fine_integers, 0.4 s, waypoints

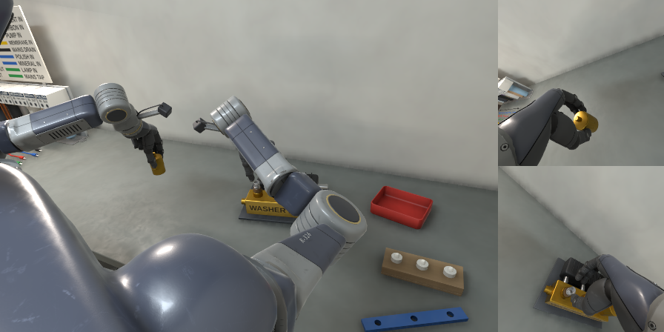R 598 93 136, 0 0 -100, 99 17 0, 27, tips 15 25 124, 23 67 126, 6 68 126, -10 41 66, -21 39 59. L 490 351 177, 0 -1 -100, -82 -58 0, 30, tips 15 -25 124, 24 -70 125, 6 -71 125, -10 -43 56, -22 -41 51. Base. Camera -1 -334 594, 69 51 -51, 54 -84 -11
59775,9290,13641,20212,24045,-55,2731,1535,2541,12392,2331,6730,12551,593,6814,12561,-957,4052,6571,-2066,3896,5937,49040,35127,17703,27844,-14433,74,3029,1533,-2490,12411,2416,-6979,12538,587,-7059,12502,-1007,-4268,5594,-2182,-4145,5080,0,0,0

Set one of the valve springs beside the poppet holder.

59704,9019,13664,20214,24044,-53,2818,1490,2601,12482,2331,6782,12555,593,6794,12570,-962,4054,6577,-2096,3881,5941,49033,35111,17768,27844,-14434,79,1500,1657,-3982,12015,2289,-6202,12353,589,-6335,12295,-1013,-4183,5660,-2131,-4115,5102,-5,-5,1
